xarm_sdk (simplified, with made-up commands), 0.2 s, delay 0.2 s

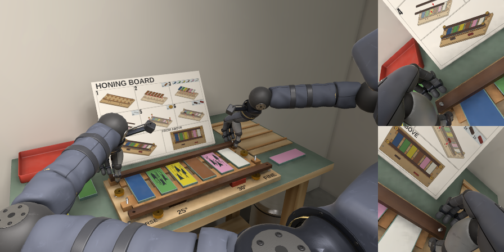R 657 -141 31, 0 0 -100, 100 5 0, 34, tips 15 22 124, 21 72 126, 4 71 125, -12 72 121, -28 74 109. L 634 294 31, -1 0 -100, -100 -5 1, 34, tips 15 -23 124, 21 -72 126, 4 -71 125, -13 -72 121, -28 -74 109. Base. Camera -65 405 496, 81 -41 -41, -45 -89 1
right.set_servo_cartesian([656.6, -140.9, 31.2, -179.9, 0.1, 93.0])
right.set_gripper_position(301)
right.move_thumb(14.9, 22.5, 124.4)
right.move_index(21.4, 71.8, 125.9)
right.move_middle(4.4, 71.2, 125.0)
right.move_ring(-12.4, 71.7, 121.3)
right.move_little(-27.8, 73.5, 108.9)
left.set_servo_cartesian([634.3, 293.8, 31.4, 179.7, -0.1, -87.0])
left.set_gripper_position(298)
left.move_thumb(14.7, -22.6, 124.0)
left.move_index(21.5, -71.5, 125.7)
left.move_middle(3.5, -71.1, 125.5)
left.move_ring(-12.7, -71.7, 121.5)
left.move_little(-28.0, -74.1, 109.3)
base.move(0.0, 0.0, 0.0)

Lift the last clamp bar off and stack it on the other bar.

right.set_servo_cartesian([656.2, -141.1, 28.7, -180.1, 0.1, 93.0])
right.set_gripper_position(286)
right.move_thumb(15.0, 25.4, 124.4)
right.move_index(21.4, 68.3, 125.4)
right.move_middle(4.4, 69.2, 125.0)
right.move_ring(-12.4, 69.7, 121.2)
right.move_little(-27.8, 70.6, 108.9)
left.set_servo_cartesian([634.6, 294.2, 28.6, 179.9, -0.1, -86.9])
left.set_gripper_position(285)
left.move_thumb(14.8, -25.1, 124.5)
left.move_index(21.4, -68.5, 125.7)
left.move_middle(3.5, -68.6, 125.5)
left.move_ring(-12.7, -69.2, 121.5)
left.move_little(-27.5, -71.7, 109.3)
